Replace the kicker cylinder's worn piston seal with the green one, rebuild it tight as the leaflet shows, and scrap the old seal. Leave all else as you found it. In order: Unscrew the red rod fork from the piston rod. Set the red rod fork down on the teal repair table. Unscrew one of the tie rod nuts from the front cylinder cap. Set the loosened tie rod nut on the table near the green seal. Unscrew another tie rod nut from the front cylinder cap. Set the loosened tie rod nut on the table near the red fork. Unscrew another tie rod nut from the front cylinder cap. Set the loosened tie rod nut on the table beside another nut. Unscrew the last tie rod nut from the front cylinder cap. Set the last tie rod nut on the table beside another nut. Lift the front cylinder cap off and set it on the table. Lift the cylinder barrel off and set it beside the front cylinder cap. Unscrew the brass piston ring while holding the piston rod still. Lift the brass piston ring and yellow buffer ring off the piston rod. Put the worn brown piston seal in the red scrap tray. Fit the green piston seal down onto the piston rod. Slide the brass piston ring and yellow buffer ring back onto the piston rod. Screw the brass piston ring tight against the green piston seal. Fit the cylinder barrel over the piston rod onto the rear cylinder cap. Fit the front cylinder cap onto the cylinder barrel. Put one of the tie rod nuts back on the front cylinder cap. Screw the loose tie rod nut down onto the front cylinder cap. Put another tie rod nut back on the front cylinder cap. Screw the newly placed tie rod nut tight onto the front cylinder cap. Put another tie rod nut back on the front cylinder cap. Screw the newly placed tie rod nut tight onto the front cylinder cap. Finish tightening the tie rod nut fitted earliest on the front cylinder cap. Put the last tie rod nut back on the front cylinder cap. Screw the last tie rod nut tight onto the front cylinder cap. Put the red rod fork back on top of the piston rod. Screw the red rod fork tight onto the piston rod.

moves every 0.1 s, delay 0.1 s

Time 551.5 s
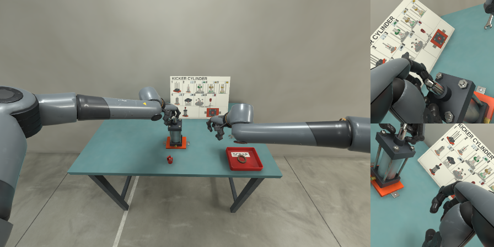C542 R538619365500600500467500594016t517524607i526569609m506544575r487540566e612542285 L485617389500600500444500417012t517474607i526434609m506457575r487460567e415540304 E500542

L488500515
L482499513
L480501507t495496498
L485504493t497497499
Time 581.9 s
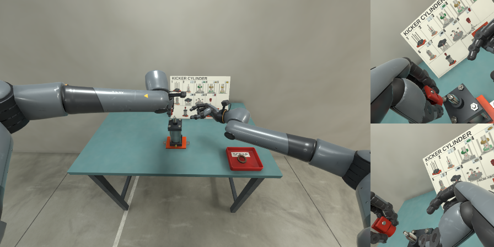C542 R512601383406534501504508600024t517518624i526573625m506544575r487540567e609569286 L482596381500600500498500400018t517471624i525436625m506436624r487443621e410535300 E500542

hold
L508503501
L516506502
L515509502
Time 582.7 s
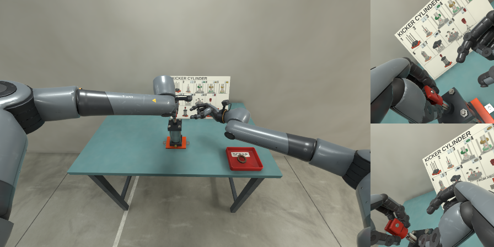C542 R512601383406534501504508600024t517518624i526573625m506544575r487540567e609569286 L488601382500600501498501400018t517471624i525436625m506437624r487443621e414538303 E500542

hold
Lt500489497
hold
Lt500492498i500506499m500502500
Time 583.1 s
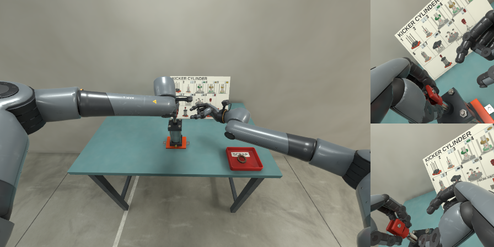C542 R512601383406534501504508600024t517518624i526573625m506544575r487540567e609570286 L488601382500600501498501400018t517471624i525437625m506437624r487443621e414538304 E500542

Lt501497500i500502500m500501500
L499503500t501500500i500499500m500500499
Lt501501500i500498500m500499500r500498500
L499501500t501501500i500498500m500498500r500497500
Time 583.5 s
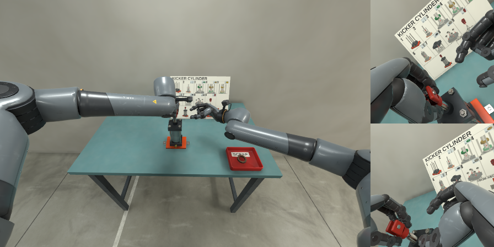C542 R512601383406534501504508600024t517518624i526573625m506544575r487540567e609570286 L488602382500600501498501400021t517472624i525435625m506436624r487443621e414538303 E500542

Lt500502500i500498500m500498500r500496500
L498498499t500506500i501495500m500494500r499493500
L493500499500499500500i501493499m500493500r499487500
L488503500r499490500
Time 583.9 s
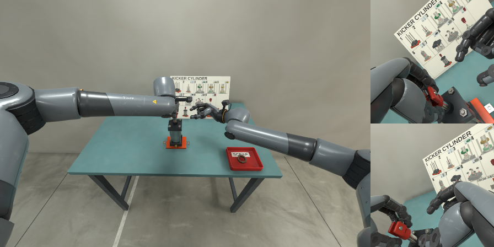C542 R512601383406534501504508600024t517518624i526573625m506544575r487540567e609569286 L487601382500600500498500400029t517476624i526431625m506431624r486437621e413538303 E500542

L485504500i500497500r499492500e490498494
L485504498e490498494
L491502493500500499500e491497494
R500500499 L499501488i500501500e492500495
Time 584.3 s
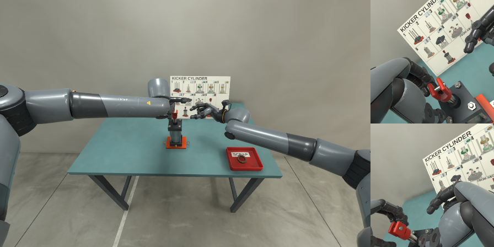C542 R512602383406534501504508600024t517518624i526573625m506544575r487540567e609570286 L482603381500600500499500400035t517479624i526427625m506428624r485427621e410538300 E500542

L512500490e503501502
L524500495e515500509
L531500497
L533500497i499507499
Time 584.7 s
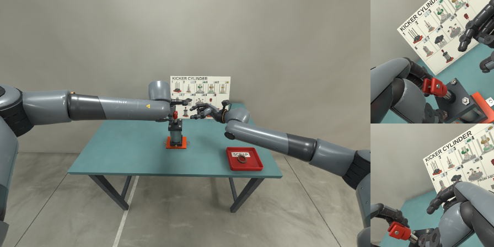C542 R512602382406534501504508600024t517518624i526573625m506544575r487540567e609570286 L488603378501600501499501400038t517479624i526422625m506427624r485427621e414538302 E500542

L533499497i499506499m500502500
L528499501i500502500m500506500
L508499515i500499500m500504500r500505499
L486499527i500499500m500501500r501506499
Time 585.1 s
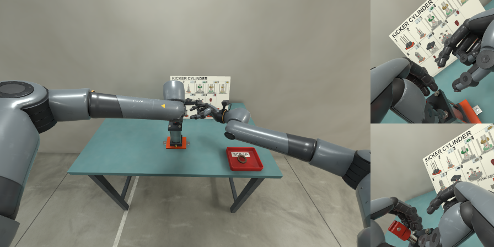C542 R512602382406534501504508600024t517518624i526573625m506544575r487540567e609570286 L498603380500600500499500400035t517479624i526429625m506427625r485424622e421540307 E500542

L476500520r500502499e493499497
L476500505m500499500
L479499498r500499500
L480499500t498500499
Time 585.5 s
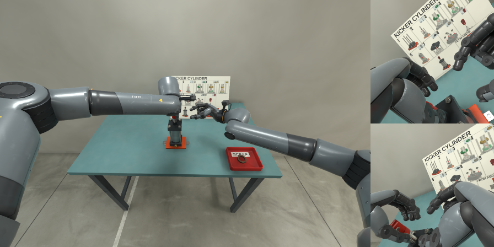C542 R512602382406534501504508600024t517518624i526573625m506544575r487540567e609570286 L490603385501600500499500400036t519480624i526428624m506428625r485428621e417539304 E500542

R499500500 L478500503t497498499
L478501501t497496499
L487500487t498496499
R501500500 L500499473t500498500e488495492
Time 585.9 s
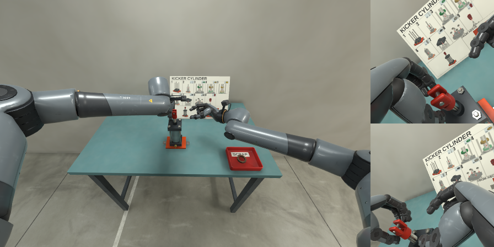C542 R511602382406534501504508600024t517518624i526573625m506544575r487540567e609570286 L481603385501600500499500400036t516480623i526428624m506427625r485427621e410539301 E500542

L515499477t501500500e500495499
L526499490
L533500497
R502500500 L535500497i499508500
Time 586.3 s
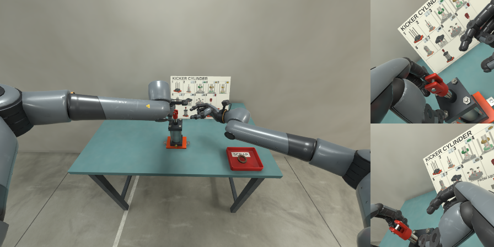C542 R512601383406534501504508600024t517518624i526573625m506544575r487540567e609569286 L488603378501600501500501400038t517479623i526421625m506427625r485427621e414538303 E500542

L534500497
L528499501i500502500m500506499
L508499514i500499499e514500506
R499499500 L485499527i500499500r500506499
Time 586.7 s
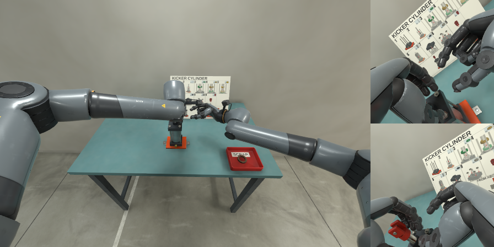C542 R512601382406534501504508600024t517518624i526573625m506544575r487540567e609569286 L499603379500600500499500400035t517479623i526429625m506427625r485424621e421539307 E500542

L475500520r500502500
L477501505
R499500499 L487499498r500499500
L495498499t499499500
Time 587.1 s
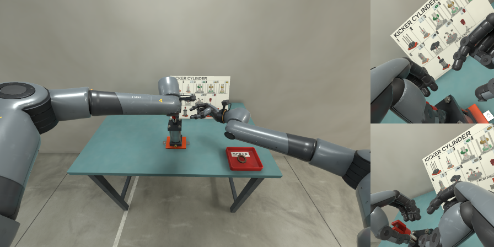C542 R512602382406534501504508600024t517518624i526573625m506544575r487540567e609570286 L490603385501600500499500400037t518481623i526428625m506428625r485428621e417539305 E500542

L499500500t498498500
L500501501
L498500501t498497500
L491500501
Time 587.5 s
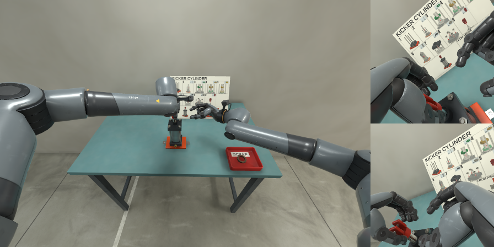C542 R511602382406534501504508600024t517518624i526573625m506544575r487540567e609570286 L489603385501600500499500400037t517481624i526428625m506428625r485427621e417539305 E500542

L484500502
L479500503t498495500
L479500501
L488501486e486494491
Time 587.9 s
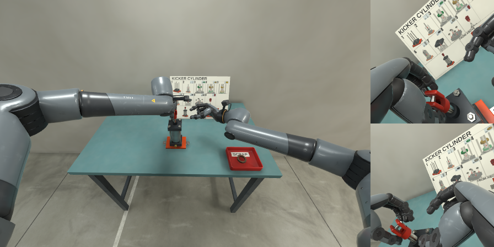C542 R511601382406534501504508600024t517518624i526573625m506544575r487540567e609570286 L483603386500600500499500400035t516479624i526428625m506428625r485427621e412539302 E500542

L500500473t501500500
L514499477t501502500
L525500490
L531501497
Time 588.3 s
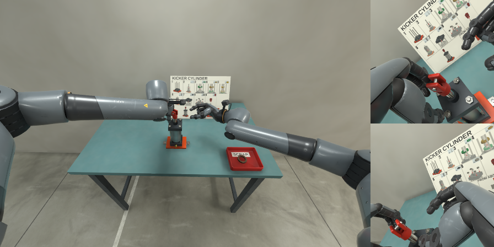C541 R512601383406534501504508600024t517518624i526573625m506544575r487540567e609570287 L484603379500600501500501400036t517478624i526423625m506428625r485427621e411538302 E500542

R502501501 L535501498i499507499
L535500497i499507499
R502498498 L529500500i500502500e522501510
L508499514i500499500r500504500e514499506
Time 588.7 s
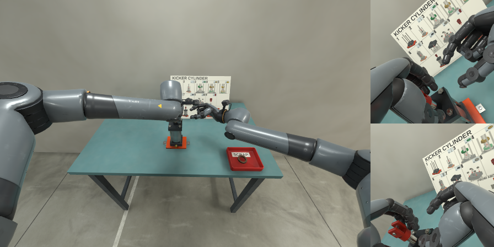C542 R512602382406534501504508600024t517518624i526573625m506544575r487540567e609569286 L497603378500600500499500400035t517479624i526429625m506427625r485422621e420539306 E500542

R499499499 L485499527r500505500
L475500520i500499500
L475501506
R499500500 L478500499r500499500
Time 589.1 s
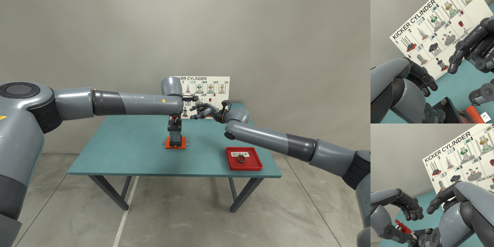C542 R512602382406534501504508600024t517518624i526573625m506544575r487540567e609570286 L491604386500600500499500400035t517479624i526427625m506428625r485428621e418540305 E500542

L479499500r500499500
L478499502t497497499
L479500501t497496499
L488500487t498496499e486494491
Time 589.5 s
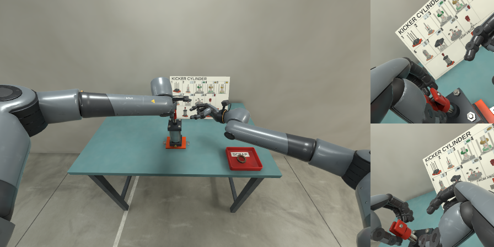C541 R511602383406534501504508600024t517518624i526573625m506544575r487540567e608570287 L483603386500600501499501400037t517481624i526427625m506428625r485427621e412540302 E500542

L501500473t500499500
L515499477t501500500
L525499490
L532500497
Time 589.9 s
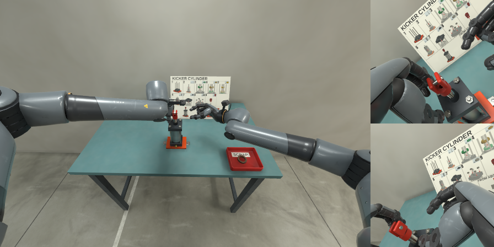C541 R512602383406534501504508600024t517518624i526573625m506544575r487540567e609570287 L484603379500600501500501400037t516479623i526422625m506428625r485427621e411539302 E500542

R502501500 L534500498i499508499
L535500497i499507499m500502499e523500511
R502498498 L529499500i500502499m500506498
L508499514i500499500m500503499r500504499
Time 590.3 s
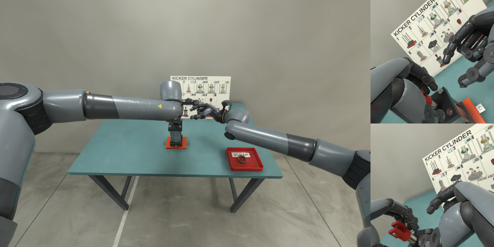C542 R512602382406534501504508600024t517518624i526573625m506544575r487540567e609569286 L497603378500600500499500400035t517479623i526429624m506426625r485422622e420539306 E500542

R499499499 L485500527m500501500r500506499
L474501521r500502500
L476500506m500499500
R499500500 L478499499r500499500
